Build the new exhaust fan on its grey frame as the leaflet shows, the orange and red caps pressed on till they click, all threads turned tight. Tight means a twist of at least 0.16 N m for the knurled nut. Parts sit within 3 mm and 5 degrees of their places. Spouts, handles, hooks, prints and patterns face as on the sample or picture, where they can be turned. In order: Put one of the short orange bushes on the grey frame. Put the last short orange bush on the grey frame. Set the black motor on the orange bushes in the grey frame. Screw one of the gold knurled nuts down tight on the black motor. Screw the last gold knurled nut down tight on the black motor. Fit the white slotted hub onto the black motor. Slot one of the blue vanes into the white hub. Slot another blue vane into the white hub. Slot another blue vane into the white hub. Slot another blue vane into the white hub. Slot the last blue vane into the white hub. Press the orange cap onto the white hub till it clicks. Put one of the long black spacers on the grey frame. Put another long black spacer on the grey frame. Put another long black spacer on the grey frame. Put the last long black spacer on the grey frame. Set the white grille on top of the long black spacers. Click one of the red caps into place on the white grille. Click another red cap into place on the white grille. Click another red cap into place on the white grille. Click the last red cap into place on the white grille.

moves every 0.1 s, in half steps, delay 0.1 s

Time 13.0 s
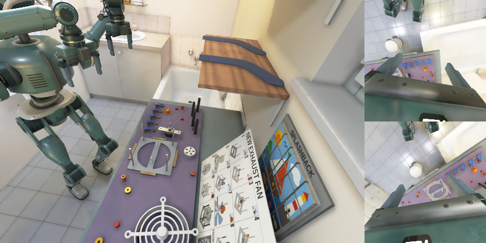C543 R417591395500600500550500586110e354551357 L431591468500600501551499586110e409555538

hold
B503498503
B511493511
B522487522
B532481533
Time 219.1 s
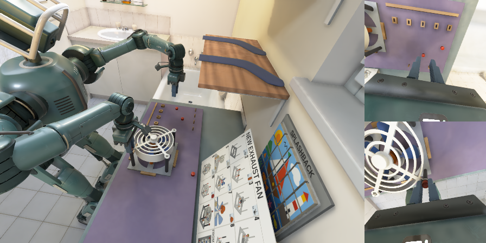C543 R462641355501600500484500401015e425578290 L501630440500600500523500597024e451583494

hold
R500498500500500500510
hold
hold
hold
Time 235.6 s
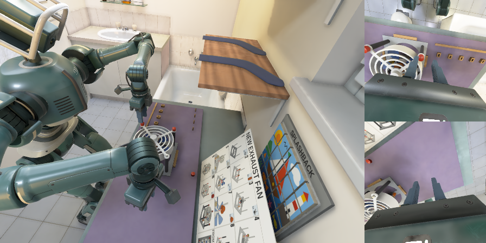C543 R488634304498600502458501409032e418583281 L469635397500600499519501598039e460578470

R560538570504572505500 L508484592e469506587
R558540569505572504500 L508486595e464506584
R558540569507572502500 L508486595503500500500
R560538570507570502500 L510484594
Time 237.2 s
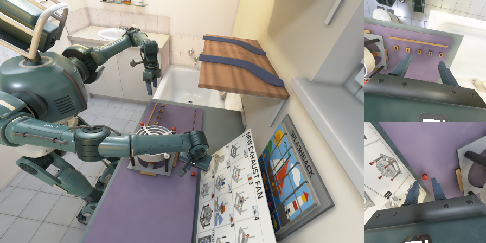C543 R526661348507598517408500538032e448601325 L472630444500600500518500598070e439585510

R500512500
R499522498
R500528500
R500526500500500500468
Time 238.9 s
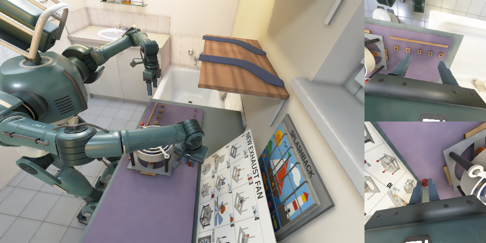C543 R519648348507598517408501538015e444590314 L472630444500600500518500598070e439585510

R431438506e458450449 Le497492500
R431440506
R440462504
R454488503
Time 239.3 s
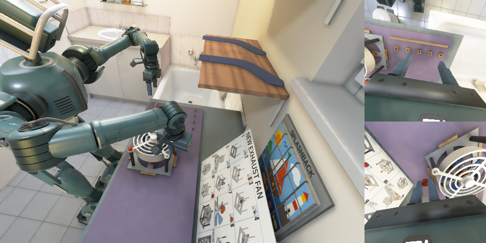C543 R502633349508598516407501538015e433577301 L472630444500600500518500598070e439584510

R474514502 L500500500
R491526502
R500520500
hold
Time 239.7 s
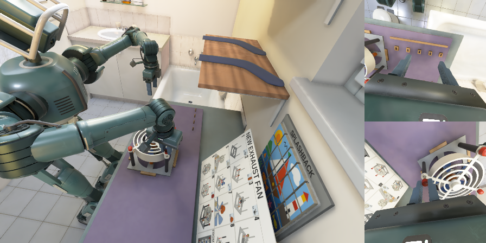C543 R497635350507598516407501538015e431577298 L472630444500600500518500598070e439584510

R500500500
hold
hold
R500504500
R501508502
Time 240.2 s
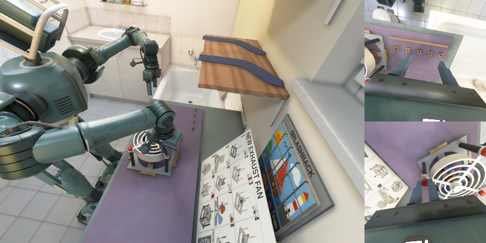C543 R497637350507598516407501538015e432577298 L472630444500600500518500598070e439584510

R500512500
R500512500
R500514500
R500518500
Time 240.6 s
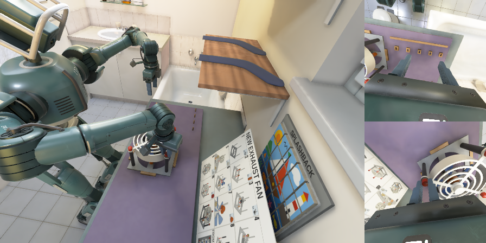C543 R497639350507598516407500538015e432578298 L472630444500600500518500598070e439584510

R500520500
R500528500
R500536500
R500544500
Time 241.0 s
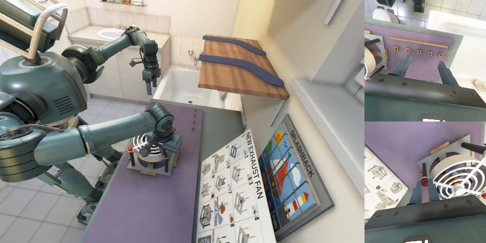C543 R498640350509598517408502538015e432579298 L471630444500600500518500598070e439584510

R500544500
hold
hold
hold
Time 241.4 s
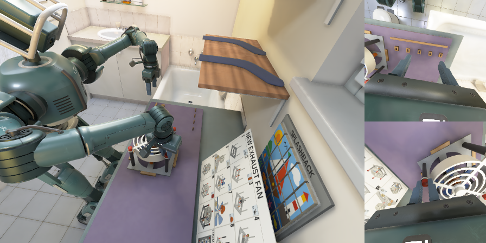C543 R498640350509598517408502538015e432579297 L471630444500600500518500598070e439584510

R500530500
R500518500
R500508500
R500498500
hold
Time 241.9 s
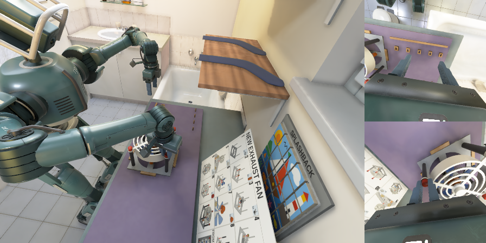C543 R498640350508598517407501538015e432579298 L472630444500600500518500598070e439584510

R500496500
hold
hold
R500500500
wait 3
R500500500500500500510
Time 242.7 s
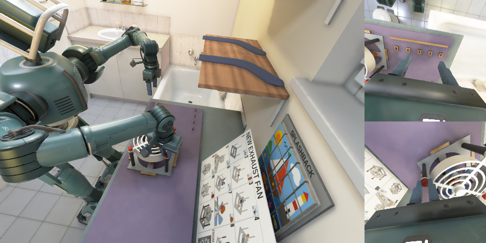C543 R498640350508598517407501538015e432579298 L472630444500600500518500598070e439584510

hold
hold
hold
R500494500
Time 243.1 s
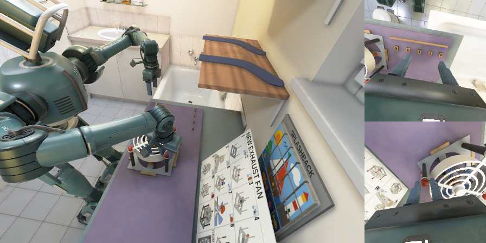C543 R498640350508598517407501538025e432579298 L472630444500600500518500598070e439584510

R499476498
R487460493498500501540
R460454478497502502540
R435456465494500502536
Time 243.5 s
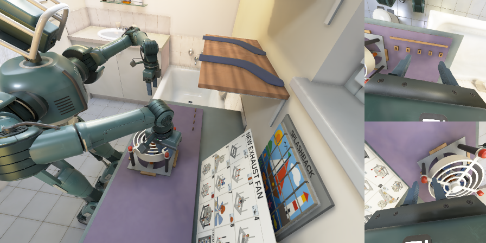C543 R495634349507598516407501538039e431577297 L472630444500600500518500598070e439584510

R423462456492500503500
R417466455492500506500
R417468455492500506500
R416468454491500505500
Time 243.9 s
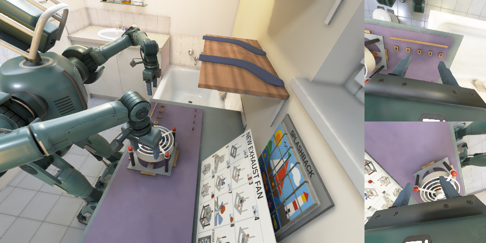C543 R478626339505599510408501538070e419572287 L472630444500600500518500598070e439584510

R416468454491500505500
R416466454492500506500
R417468455492500506500
R429476461492500506500
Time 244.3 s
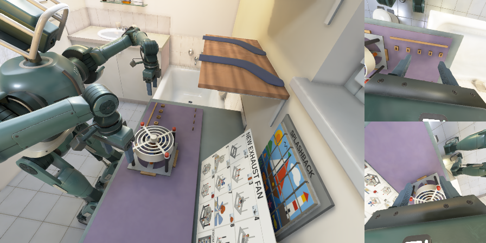C543 R460618329502600504408501538070e404571278 L472630444500600500518500598070e439584510

R454496473e462504484
R476510486497500502500e480504490
R489508496
hold
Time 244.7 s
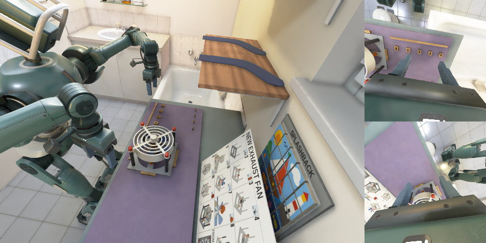C543 R450617323501600500408500538070e395573273 L472630444500600500518500598070e439584510

hold
hold
hold
hold
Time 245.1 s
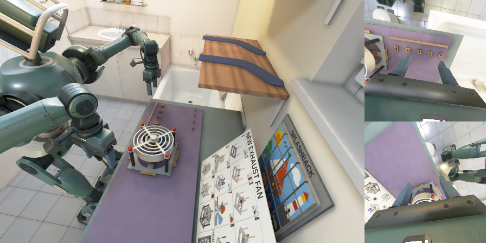C543 R450618324500600500408500538070e395573273 L472630444500600500518500598070e439584510

hold
hold
hold
hold
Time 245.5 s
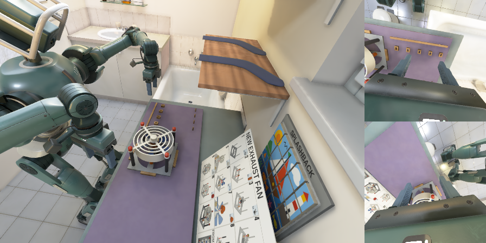C543 R450618324500600500408500538070e395573273 L472630444500600500518500598070e439584510

done
